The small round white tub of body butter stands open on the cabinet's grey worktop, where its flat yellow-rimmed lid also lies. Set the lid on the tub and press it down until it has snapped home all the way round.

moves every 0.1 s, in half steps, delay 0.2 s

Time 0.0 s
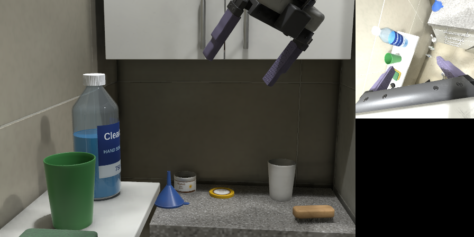C510 R524512418448581528581536546110e615501457

hold
R498508508501502498500
R495518522502506496500
R492530541503512495500
R491540554504516493496
R489552566506520492500e505508503
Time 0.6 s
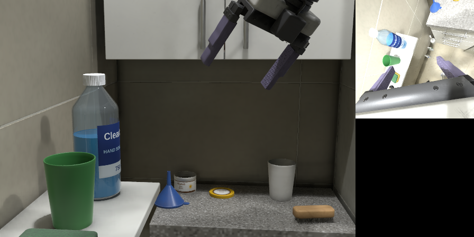C510 R524514421451582530583534544110e616501457

R486560576507522490495e500510504
R485568587508524488500e498508504
R483574595508526488500e494504504
R483576599508528488500e487504504
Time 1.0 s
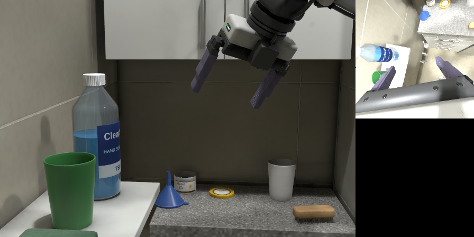C510 R520526435461583540591527533105e617503458

R482576601508528488496e478506507
R482576601507526490500e472514510
R481576598507526490500
R483576599507526490500
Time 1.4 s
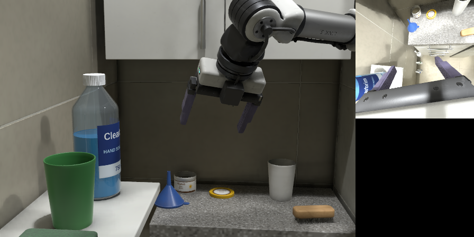C510 R516542456478583550597517515101e614504459

R485576600507526490496
R491574601506524492500
R496570604505524494500
R503564607505522494500
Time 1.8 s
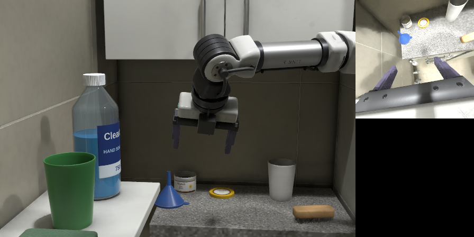C510 R513559477494582557600509497097e606508462

R510560608505522494495
R518556610503518495500
R526550612502516496500
R535544612502514496500
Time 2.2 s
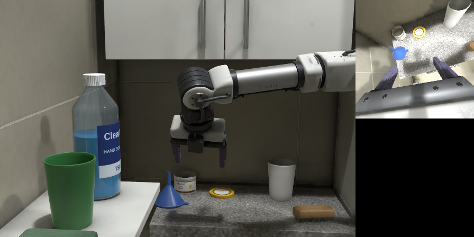C510 R513571497507580559598505483092e600515464

R538540609502512496496
R540532601502512496500
R539526590501510498500
R536518575501508498500
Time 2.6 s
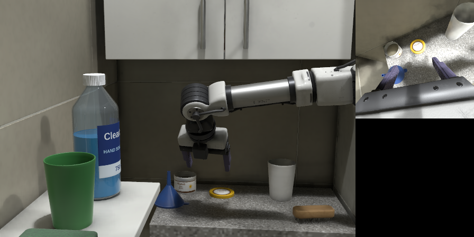C510 R520582523517579558596501471088e598522466

R530516560501506498500
R521512547500506500500
R514508534502504501497
R508504520
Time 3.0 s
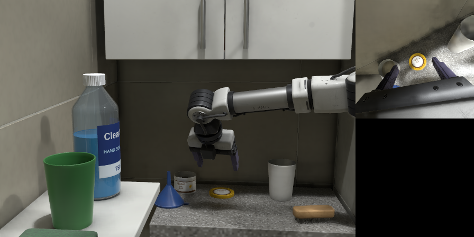C510 R527586538522579557594500465088e596526466

hold
R502500501
hold
hold
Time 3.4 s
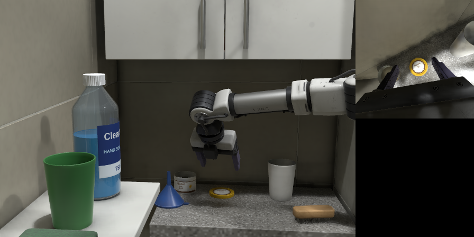C510 R529587542522579558593500464085e595528467

hold
R501512503
R502528505
R505542507498500499500
R505550507
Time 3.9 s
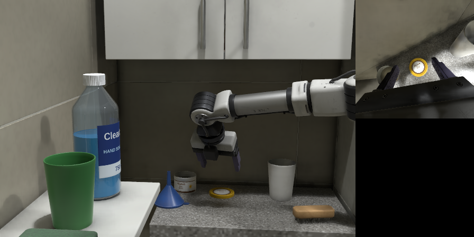C510 R529589542522579558593500464085e596528467

R506554505
R503550504
R502544501
R502534501
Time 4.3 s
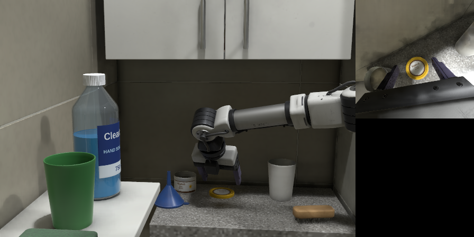C510 R530599544522579557593500464085e595533467

R502522501
R500512500
hold
hold
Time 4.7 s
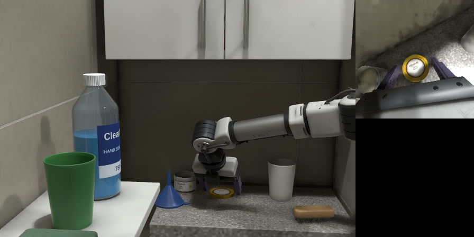C510 R530605544522579557593500464085e594537467

R500500500500500500460
R500500500500500500460
R500500500500500500460
hold
R500500500500500500469
hold
